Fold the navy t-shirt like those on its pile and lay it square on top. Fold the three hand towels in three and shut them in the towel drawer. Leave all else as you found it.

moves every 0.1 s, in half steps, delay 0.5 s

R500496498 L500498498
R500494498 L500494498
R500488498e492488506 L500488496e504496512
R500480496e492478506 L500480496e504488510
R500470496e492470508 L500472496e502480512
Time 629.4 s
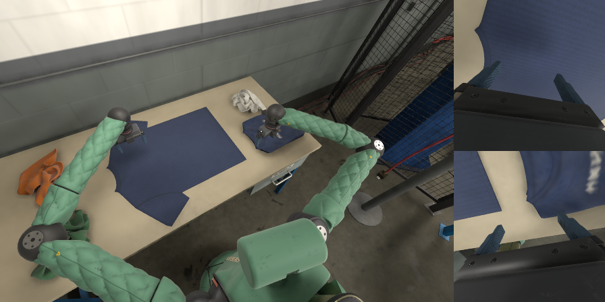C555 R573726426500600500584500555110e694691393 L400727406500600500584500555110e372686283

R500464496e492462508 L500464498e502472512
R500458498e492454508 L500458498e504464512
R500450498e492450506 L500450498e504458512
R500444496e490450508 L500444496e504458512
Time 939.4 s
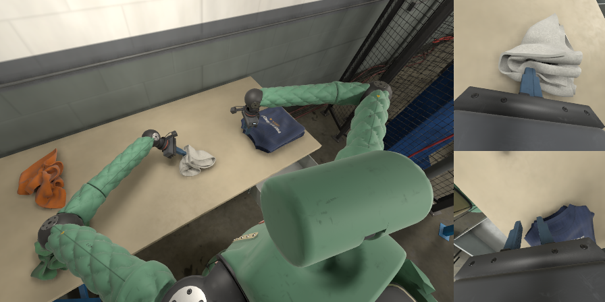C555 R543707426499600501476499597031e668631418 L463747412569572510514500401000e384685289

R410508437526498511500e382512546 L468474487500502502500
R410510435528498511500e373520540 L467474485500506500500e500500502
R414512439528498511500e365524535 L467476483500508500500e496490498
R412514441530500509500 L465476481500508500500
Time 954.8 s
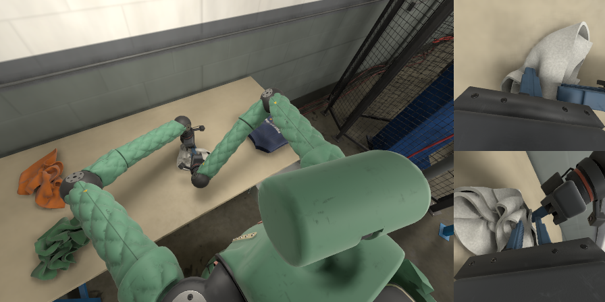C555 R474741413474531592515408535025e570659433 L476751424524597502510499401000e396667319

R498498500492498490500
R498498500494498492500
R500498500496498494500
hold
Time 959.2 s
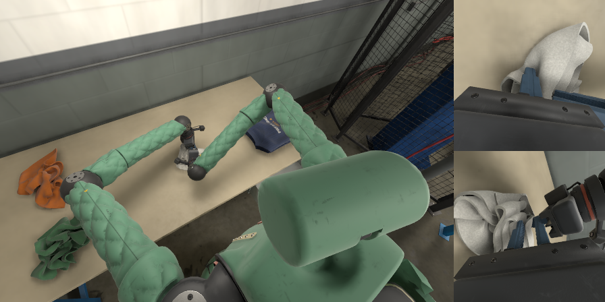C555 R471740413476547585502413549022e572654434 L476751424524597501510499401000e396668319

R500496506486504500500
R500498508488504500500
R500498508488502498500
R500498508490502498500 L500500494
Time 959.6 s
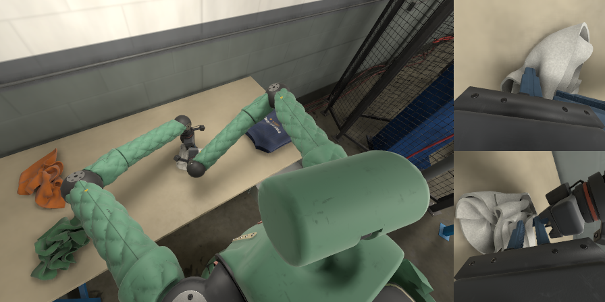C555 R471740413477556580503418558022e574653435 L476751424524597501510498401000e397667320

R500496510492504500500
R500498510494502500500
R500498510496502500500
hold
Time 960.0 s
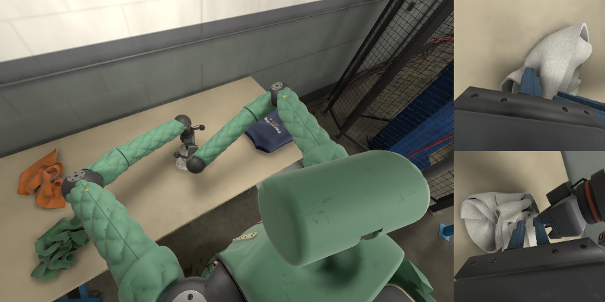C555 R471739413478562575504424564021e577652435 L476751424524597500510497401000e397667320

R498498510498502500500
hold
hold
R500498508500500498500
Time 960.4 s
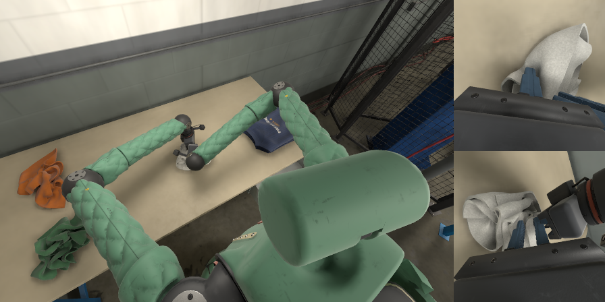C555 R471739413479567571504428569021e579652436 L476751425524597499510497401000e397667321

R502498506502498498500 L500500492508498502500
R502496500504494494500 L500498494
R504496496506492490503 L500494494508498502500
R506494490508488486500 L500490494510498504500
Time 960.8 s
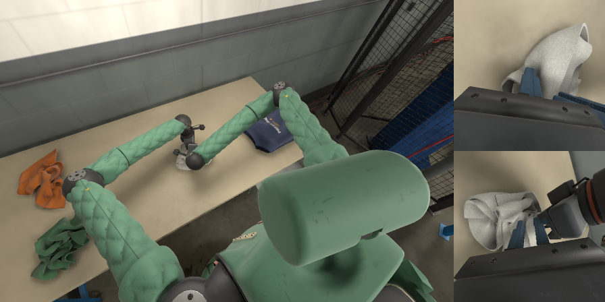C555 R471739413479568571504429570021e580652436 L476751425524597499509496401000e397667321

R505494484507486484500 L500484496510498504500
R503492482505486484500e476478499 L498474498508496500500
R503492484504488486500e482484499 L492464498506496494500
R502490486500494492500e492490500 L478450497506496486500
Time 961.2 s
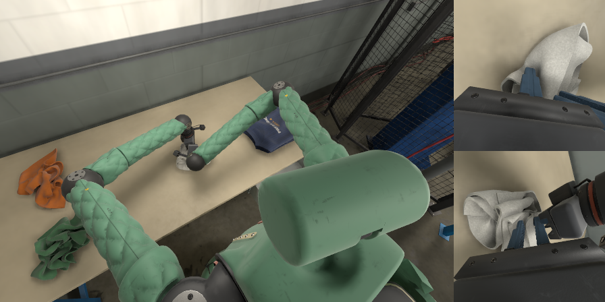C555 R471739412479567571500427568022e579652436 L476750425524597500510497401000e397667320

R504490486496498496504 L464438495505496482500
R502488488496500498500 L450430492503496480500
R502488492496500498505 L442424488503494480500e464492451
R500486494494500498500 L435424484503494478500e464492449
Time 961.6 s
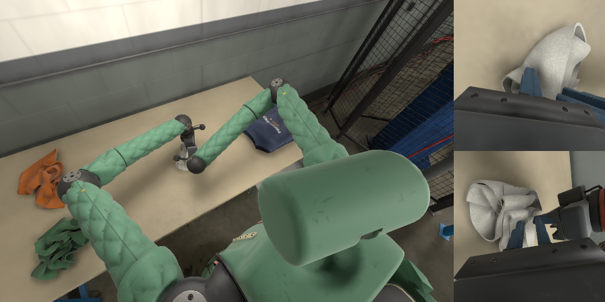C555 R472738409479566573485425564024e575648436 L475747424523597505511502401000e395666319

R502486494494500498500 L435424480503496478510
R502488496492500498500 L439438470503496478506
R502488498488500496503 L445450464503494480509
R502490498484500495500 L447458458503494480500
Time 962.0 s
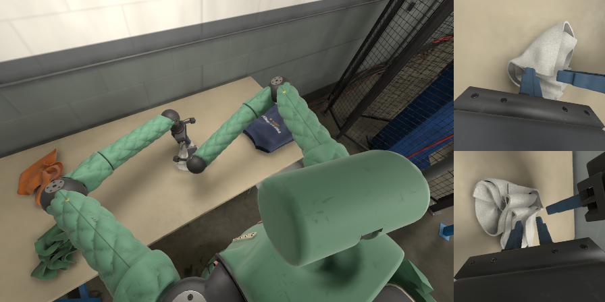C555 R473737407480568571482426565028e575646436 L468736424534594508514503401000e388664310

R502490498480500495500 L446458450505492480507e471510427
R502490500478500495500 L446462440505492480500e471510419
R500488500478500495500 L444462434505492480505e473510413
R502490498480500495500 L443464426505492480500e477516409
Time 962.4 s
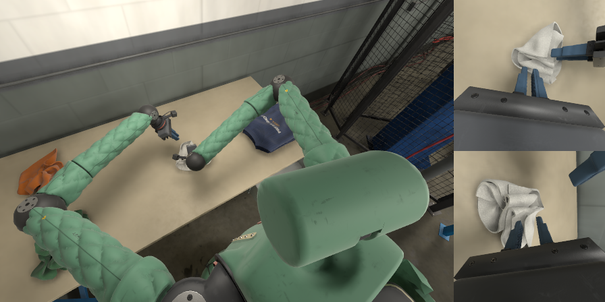C555 R473734407481572567481431569032e577644436 L453720418549586513519503402010e379662297

R500488500480500495503 L441466418505492480505e479512401
R502490502480500493500 L443472414505494480500e483510399
R500490504480500495500 L443476412503494480504e486508396
R500490502480500495500 L449480414503494482500e493508404
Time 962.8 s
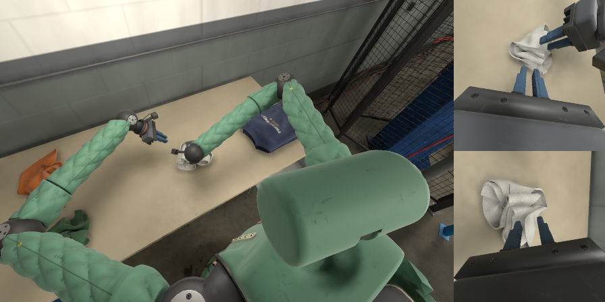C555 R473733407484582555478442579032e581642437 L441712407560578519525504403018e372663278

R502492502484500495500 L459484423504494486500e497506418
R502494502488500496500 L468488437504496488500e500504436
R502496502490500498500 L474492449502496490503e500502452
R502496502492500498500 L483494465502498494500
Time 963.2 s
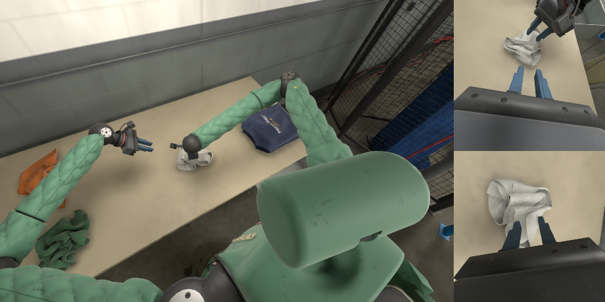C555 R472731407488590542476456586035e585640437 L428705390570567526531503405027e366664255

R502496502 L491496478500500496500
L498496488500500498500
hold
hold
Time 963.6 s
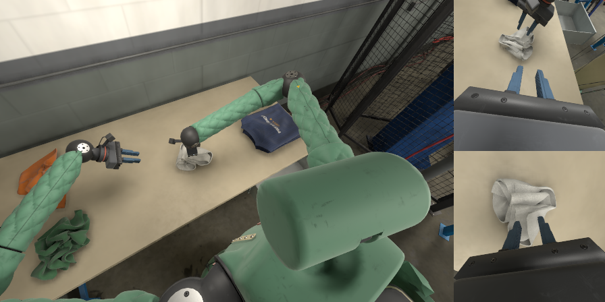C555 R472730407491594532474467591035e587639438 L419703374575559530536503407030e365663233

hold
hold
hold
R506496500
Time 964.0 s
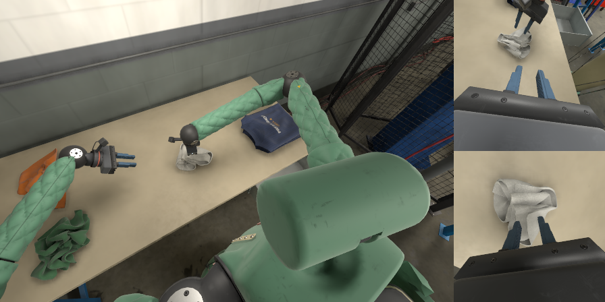C555 R472730408492595530474469592035e588639438 L416703370576557531537502407030e365663227

hold
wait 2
R504500504500502500500
R506502508498504500500
R510504514498508500500
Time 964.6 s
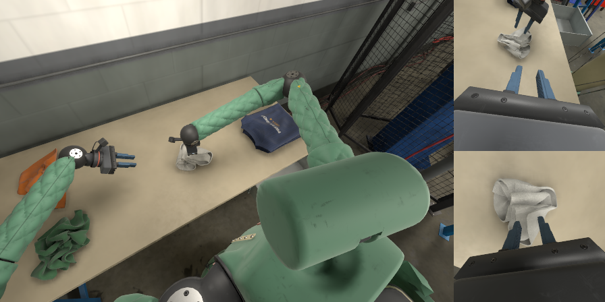C555 R472729408492595530474469592035e588639438 L417702370576557531537502407030e365663227

R511506520498510500500
R511512520496514500500
R511518516496514500500
R506524510498510500500e492518498
R504528502e488516498
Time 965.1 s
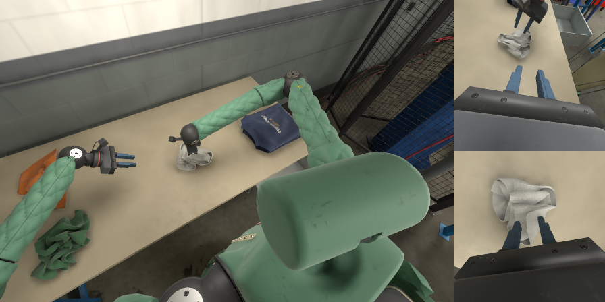C555 R472730408492595530475469592035e589639438 L417702370576557531537502407030e365663227

R502532498e488520498
R502536498e486528496
R502538500e486526496
R504534500
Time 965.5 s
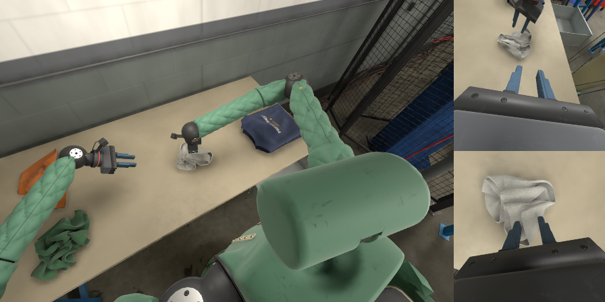C555 R474733412495596527484472595035e591642438 L417702370576557531537502407030e365663227

R504524500 L504498500
R502512500
hold
R502500498
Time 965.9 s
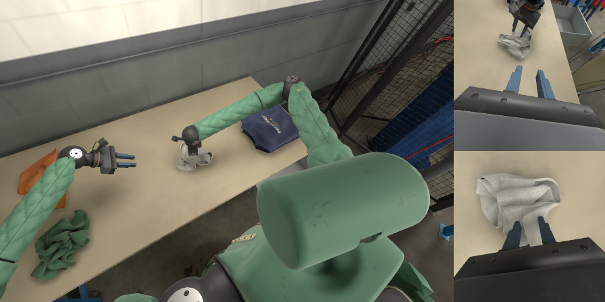C555 R474740413496596527486472595035e589645437 L417702370576557531537502407030e365663227

hold
hold
hold
R504500500
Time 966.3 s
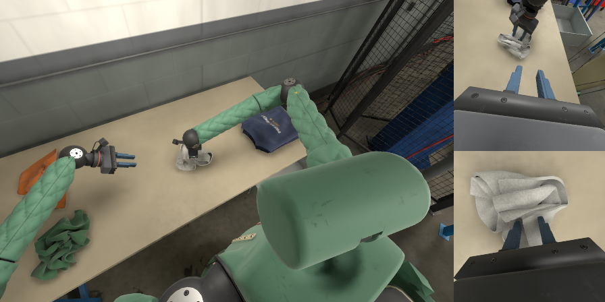C555 R475746413496596527486472595035e589648437 L417703370576557531537502407030e365663227

R504502500
R502502500
hold
R502500500
R504502500
hold
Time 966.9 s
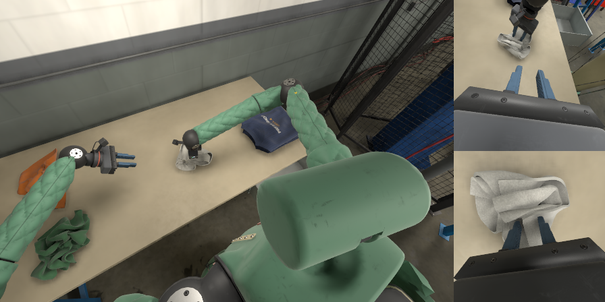C555 R475746413496596527486472595035e589649437 L417703370576557531537502407030e365663227

hold
hold
R502498498500500500497
R502500496
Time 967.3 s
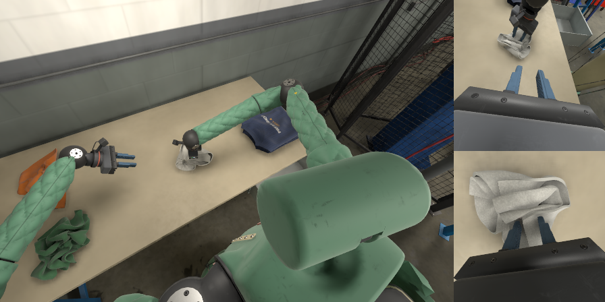C555 R474747413496596527486472595035e589649437 L417703370576557531537502407030e365663227

R504500494500500500492
R504498494
R504498496500500500496
R502500494
R502500494500500500496
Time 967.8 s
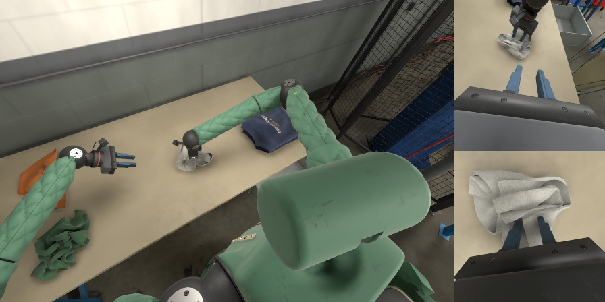C555 R475747413496596527486472595035e589649437 L417703370576557531537502407030e365663227

R504498494
R504498496500500500495
R504500494
R502500494500500500493
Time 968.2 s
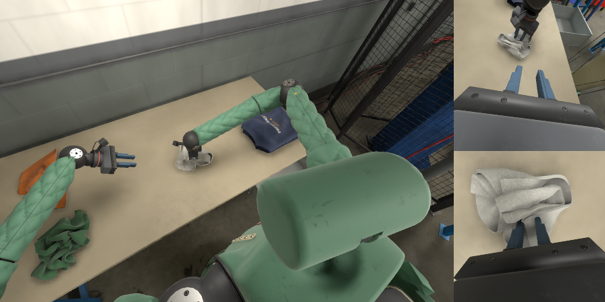C555 R475748412496596527486472595024e588649437 L417703370576557531537502407030e365663227

R502498494
R504498494500498502492
R504500494500498502492
R504500496498500500493
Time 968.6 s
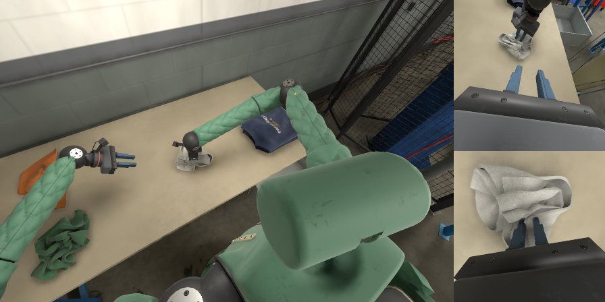C555 R475748411496596527486472595018e588650437 L417703370576557531537502407030e365663227

R502500498498500500493
R502498500500500500494
hold
hold
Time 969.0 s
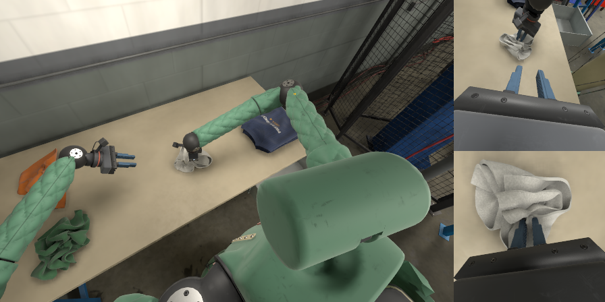C555 R475748410495596528485472595013e588650437 L417703370576557531537502407030e365663227

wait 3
R502492498
R504482498
R504468498500498500500
R502454498502498500500
R502434496502498500500
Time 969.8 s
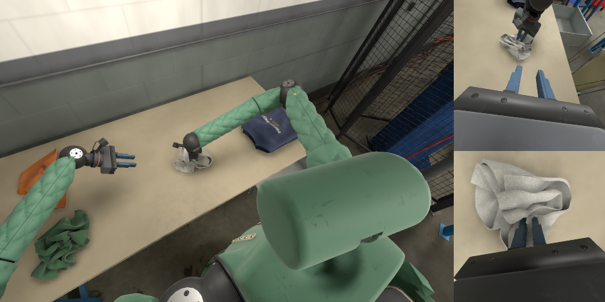C555 R475748410496596527485472595013e588650437 L417703370576557531537502407030e365663227

R504418494502496500500e500458504
R506406492504494500500e502450504
R504392490504494500500e504444504
R504388490506494502500e502442502
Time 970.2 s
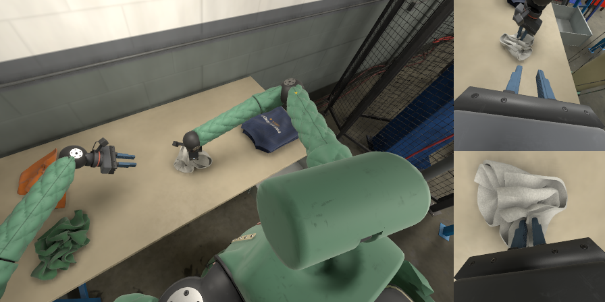C555 R475743409495596527484472595013e589648437 L417703370576557531537502407030e365663227

R506388488510494504500e502442500 Le500508514
R507388484512494504500e498440498
R507392480512492504500
R507392478514492504500
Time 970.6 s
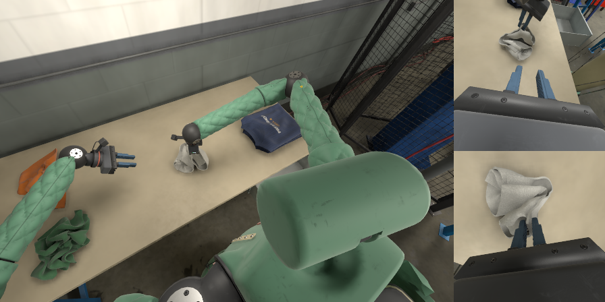C555 R475729408494596529482470594013e591639438 L417703370576557531537502407030e365663227

R507394476514492504500
R507390472514492504500e494436492
R509392470514492504500
R511392468514492504500
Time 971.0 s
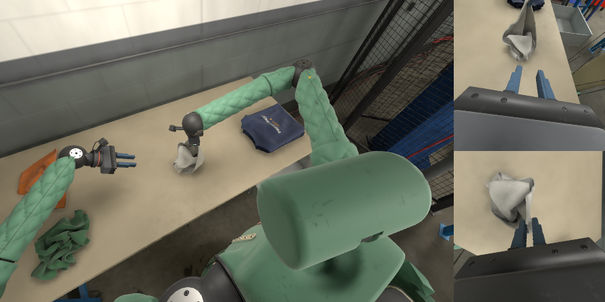C555 R476705406491593535479464591013e593626438 L417702370576557531537502407030e365662227

R511392466514492506500
R511396464514494506500e494440486
R511396462514494504500e489436484
R511406462512494504500e494444486
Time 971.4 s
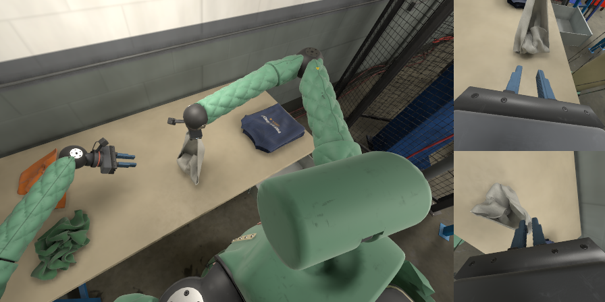C555 R477680400485588545474453584013e594613437 L417703370576557531537502407030e365662227

R511418466510494504500e496456486
R509432472508494502500e496464488
R507448478506496502500
R508464486504498502500
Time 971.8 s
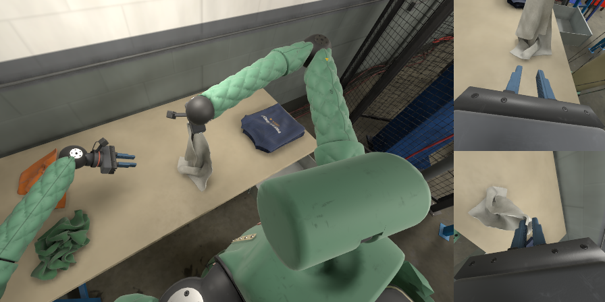C555 R479660393480583552472444578013e594599434 L417702370576557531537502407030e365663227

R506478490
R504488496502500500500
hold
hold
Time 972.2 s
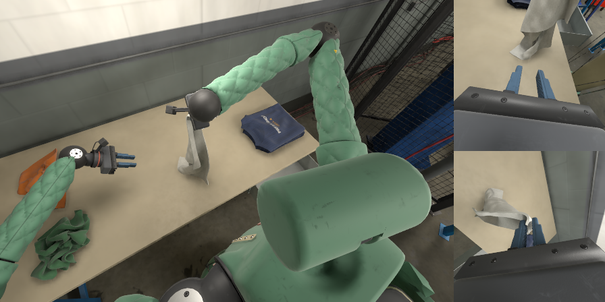C555 R480641385475578557469438572013e593587430 L417702370576557531537502407030e365663227

hold
hold
hold
hold
